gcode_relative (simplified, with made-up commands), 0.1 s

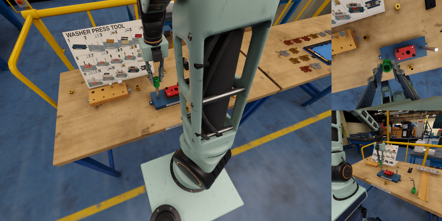R 429 -2 180, 1 0 -100, 0 -100 0, 30. Base. Camera -15 111 625, 50 -18 -85, -34 -94 0

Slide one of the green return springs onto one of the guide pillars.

G91 G1 X0.4 Y0.0 Z-5.0 A0.0 B0.0 C0.0 S22.1
